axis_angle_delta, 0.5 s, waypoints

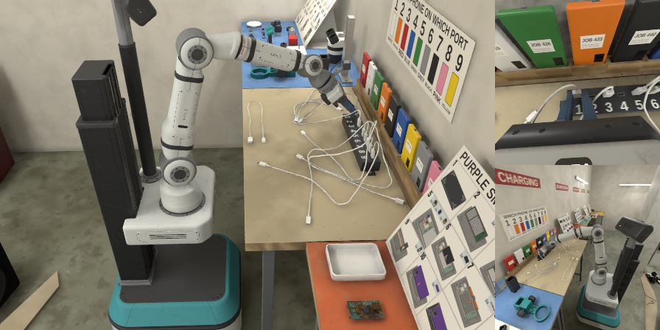R 654 108 64, 71 -1 -71, 0 -100 1, 15. Base. Camera 280 -1175 772, 1 81 -59, 100 -2 -1

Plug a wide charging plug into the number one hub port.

position: 0.0 0.0 -1.3; gripper: 0.0
base: 0.0 0.0 0.1
